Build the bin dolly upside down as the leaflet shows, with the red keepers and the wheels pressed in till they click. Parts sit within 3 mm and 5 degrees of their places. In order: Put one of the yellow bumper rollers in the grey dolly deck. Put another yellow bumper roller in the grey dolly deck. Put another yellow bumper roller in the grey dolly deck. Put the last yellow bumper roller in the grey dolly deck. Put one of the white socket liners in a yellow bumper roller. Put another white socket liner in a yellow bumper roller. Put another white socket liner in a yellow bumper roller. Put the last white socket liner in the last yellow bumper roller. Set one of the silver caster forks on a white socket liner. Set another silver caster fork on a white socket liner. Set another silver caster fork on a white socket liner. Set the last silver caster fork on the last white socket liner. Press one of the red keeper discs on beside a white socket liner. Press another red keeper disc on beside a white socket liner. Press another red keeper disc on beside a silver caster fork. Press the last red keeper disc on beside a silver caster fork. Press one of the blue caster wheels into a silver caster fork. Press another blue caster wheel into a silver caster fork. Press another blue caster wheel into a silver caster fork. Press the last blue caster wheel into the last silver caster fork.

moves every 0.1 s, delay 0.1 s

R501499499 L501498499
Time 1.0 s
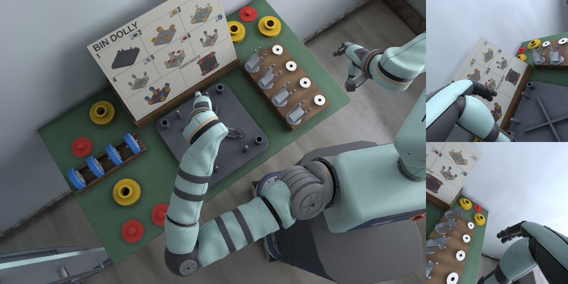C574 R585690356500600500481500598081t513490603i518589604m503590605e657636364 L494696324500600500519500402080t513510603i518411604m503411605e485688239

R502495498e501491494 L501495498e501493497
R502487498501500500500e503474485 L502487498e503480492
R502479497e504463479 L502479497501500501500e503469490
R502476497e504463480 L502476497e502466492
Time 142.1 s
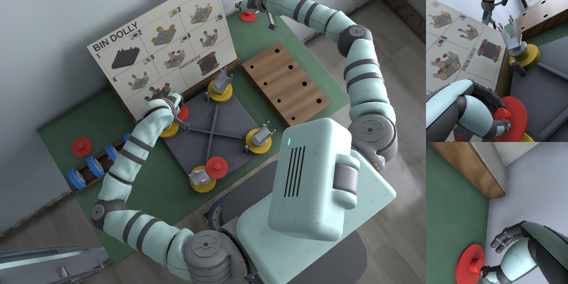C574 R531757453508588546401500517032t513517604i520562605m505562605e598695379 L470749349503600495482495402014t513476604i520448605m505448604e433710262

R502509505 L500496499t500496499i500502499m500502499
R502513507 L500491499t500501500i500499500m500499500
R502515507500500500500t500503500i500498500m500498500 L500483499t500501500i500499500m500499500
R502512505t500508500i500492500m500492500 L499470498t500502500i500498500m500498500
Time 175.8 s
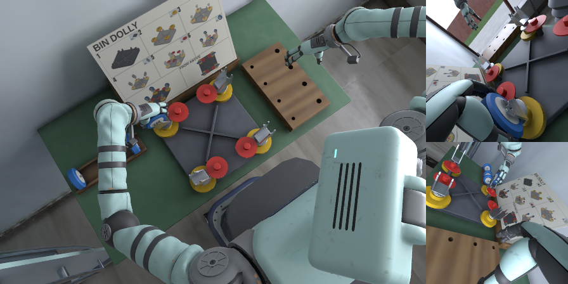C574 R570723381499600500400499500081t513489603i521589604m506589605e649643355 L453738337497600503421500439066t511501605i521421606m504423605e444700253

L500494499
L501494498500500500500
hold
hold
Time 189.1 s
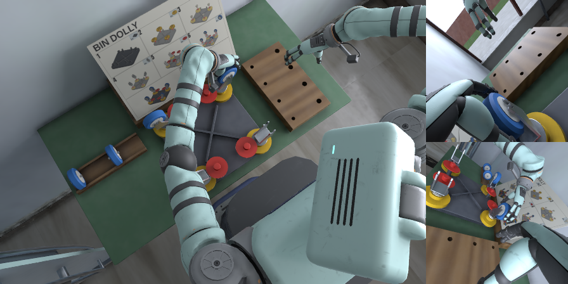C574 R569723381500600500400500500081t513489603i521589604m506589605e649643354 L509737377500600502420501440080t513510603i521411604m504411605e478694292

hold
L500498498t500501500m500499500
L500493498m500499500
L500485498
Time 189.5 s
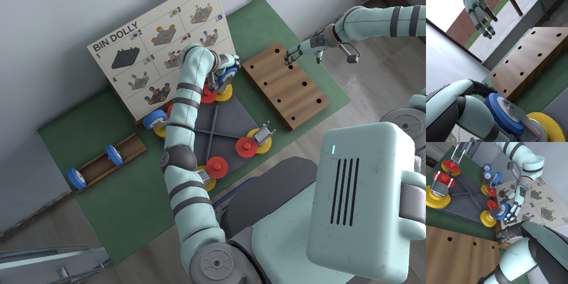C574 R569723381500600500400500500081t513489603i521589604m506589605e649643354 L509737377500600502420501440080t513510603i520411604m505411606e478694292

L500474499
L499465498
L495465495500498500500
L490471491500495500500
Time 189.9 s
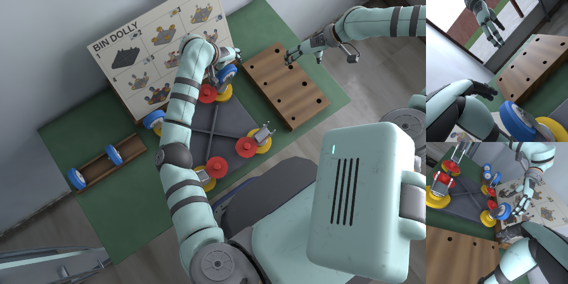C574 R569723381499600500400499500081t513489603i521589604m506589605e649643354 L509725377500600502420501440080t513511603i520411604m505411606e476691293

L479481485500490500500
L469491478500486500500e468507477
L462497472500483499500e464509469
L458499470499480499500e466510466
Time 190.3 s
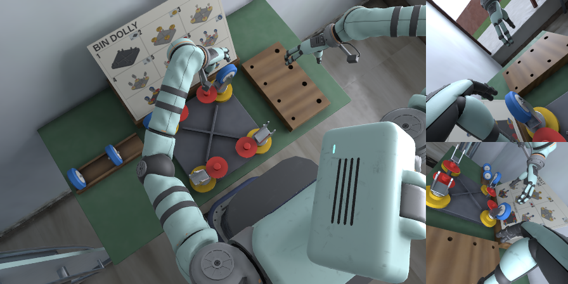C574 R569723381499600500400499500081t513489603i521589604m506589605e649643354 L499718370499600503432501427080t513511603i520411604m505411605e465692287

L457499469499480499500e471510465
L458500470499480500500
L458501470499480500500
L458504470499480500500
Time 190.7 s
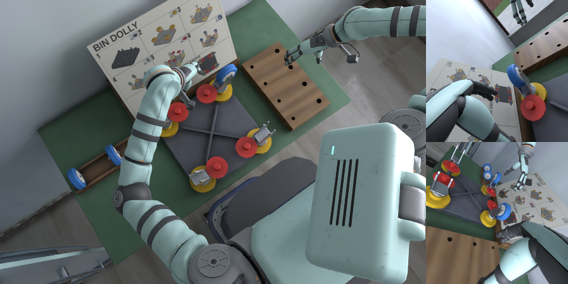C574 R569723381499600500400499500081t513489603i521589604m506589605e649643354 L480719357499600502458501409080t513511603i520411604m505411605e451696270

L459509471500480500500
L459513471500481500500
L460516471499482500500e493510465
L460518472499481500500
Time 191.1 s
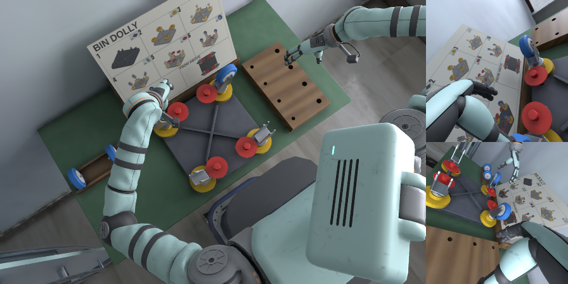C574 R569723381499600500400499500081t513489603i521589604m506589605e649643354 L462724344499600501487501401080t513511603i520411604m505411605e443699253

L461518473500481500500
L461518472500481500500
L461518472499482500500
L461518472499482500500
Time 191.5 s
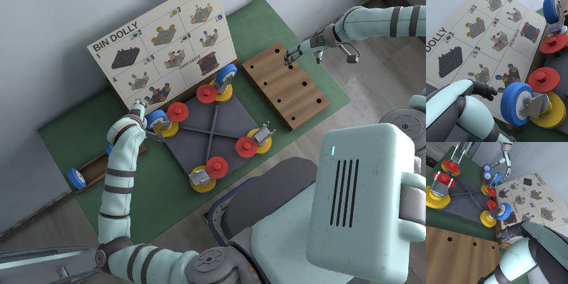C574 R569723381499600500400499500081t513489603i521589604m506589605e649643354 L444732332500600501516501401080t513511603i520411604m505411605e442703238

L461517472500481500500
L461517472500481501500
L462517473500482501500
L466516476500483500500
